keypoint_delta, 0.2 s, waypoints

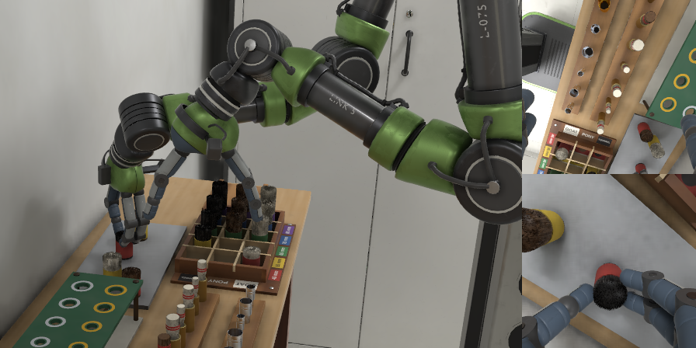R -209 619 1303, 0 100 0, 59 0 -81, 23, tips 0 -21 145, 12 18 146, -12 19 146. L -57 453 1043, 0 100 0, -99 0 -13, 126, tips 0 75 145, 12 -74 147, -12 -74 147. Base. Camera 675, 2 36 93, 100 -5 0

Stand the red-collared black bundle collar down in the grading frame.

R526484497509501487491501512t500506498i500495498m500494498 L500500500500500500500500500
